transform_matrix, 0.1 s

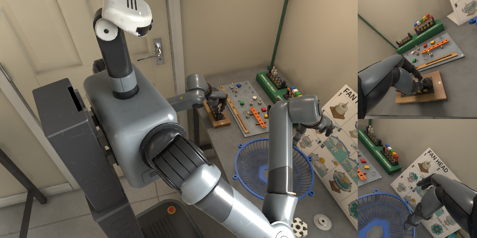R 560 -233 193, 0 0 -100, 100 0 0, 96, tips 17 -13 122, 29 106 123, 6 107 125, -18 107 121. L 478 147 59, 5 -2 -100, -100 -4 -5, 0, tips 16 -34 124, 24 -56 126, 6 -44 67, -13 -41 60. Base. Camera -68 -530 897, 31 62 -72, 86 -51 -7
right matrix: 0.000 1.000 -0.001 0.560 1.000 0.000 0.000 -0.233 0.000 -0.001 -1.000 0.193; gripper: 0.096; thumb: 0.017 -0.013 0.122; index: 0.029 0.106 0.123; middle: 0.006 0.107 0.125; ring: -0.018 0.107 0.121
left matrix: 0.041 -0.998 0.046 0.478 -0.999 -0.042 -0.017 0.147 0.019 -0.046 -0.999 0.059; gripper: 0.000; thumb: 0.016 -0.034 0.124; index: 0.024 -0.056 0.126; middle: 0.006 -0.044 0.067; ring: -0.013 -0.041 0.060
base: 0.000 0.000 0.000

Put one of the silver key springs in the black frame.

left matrix: 0.049 -0.998 0.047 0.478 -0.999 -0.050 -0.017 0.147 0.019 -0.046 -0.999 0.057; thumb: 0.018 -0.042 0.122; index: 0.023 -0.048 0.123; middle: 0.006 -0.044 0.068
